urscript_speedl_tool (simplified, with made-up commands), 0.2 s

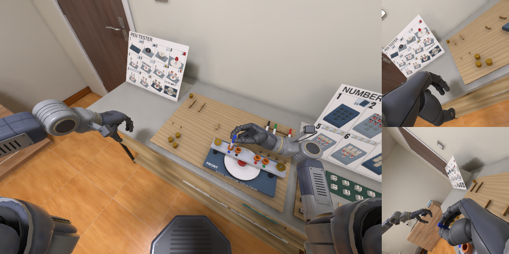R 158 421 283, -95 -2 -30, -30 3 95, 5, tips 15 37 124, 23 57 125, 6 57 125, -10 43 56, -22 41 51. L -261 465 331, 0 100 0, -38 0 -93, 38, tips 15 -20 125, 24 -74 125, 6 -73 125, -10 -40 66, -21 -39 59. Base. Head 0 52. Camera 592, 0 79 62, 100 0 0

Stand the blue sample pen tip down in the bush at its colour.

right: speedl(in_tool([-0.037, 0.000, -0.003, 0.00, 0.00, 0.00]), a=5)
right: rq_move(255)
right: set_thumb([0.000, 0.000, 0.000])
right: set_index([0.000, 0.000, 0.000])
right: set_middle([0.000, 0.000, 0.000])
right: set_ring([0.000, 0.000, 0.000])
right: set_little([0.000, 0.000, 0.000])
left: speedl(in_tool([0.000, 0.000, 0.000, 0.00, 0.00, 0.00]), a=5)
left: rq_move(152)
left: set_thumb([0.000, 0.000, 0.000])
left: set_index([0.000, 0.000, 0.000])
left: set_middle([0.000, 0.000, 0.000])
left: set_ring([0.000, 0.000, 0.000])
left: set_little([0.000, 0.000, 0.000])
set_base([0.000, 0.000, 0.00])
set_head([0.00, 0.00])
